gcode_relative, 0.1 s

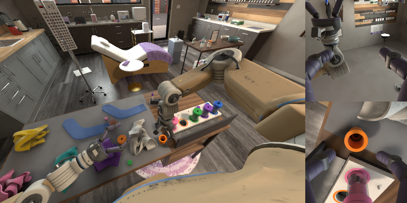R 322 -194 952, 0 0 -100, 91 42 0, 61, tips 0 -39 146, 0 38 146. L 344 9 1083, 36 -93 0, 93 36 1, 69, tips 0 43 146, 0 -43 146. Base. Head -22 46. Camera 90 -30 1508, 64 -26 -72, -38 -93 0

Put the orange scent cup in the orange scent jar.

T1 G91 G1 X0.1 Y-0.1 Z-11.4 A0.0 B0.0 C0.0 S61.5
T2 G91 G1 X0.0 Y0.0 Z0.0 A0.0 B0.0 C0.0 S69.7
